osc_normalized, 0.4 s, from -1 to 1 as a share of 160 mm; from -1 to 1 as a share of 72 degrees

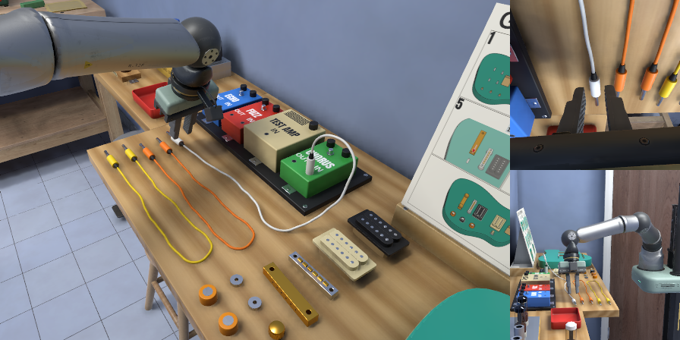R 539 518 45, -4 40 -91, -100 -10 0, 21. Camera 266 -128 458, 46 65 -60, 82 -58 0

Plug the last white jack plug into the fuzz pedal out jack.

[-0.008, 0.081, -0.164, 0.001, 0.000, -0.007, 0.61]
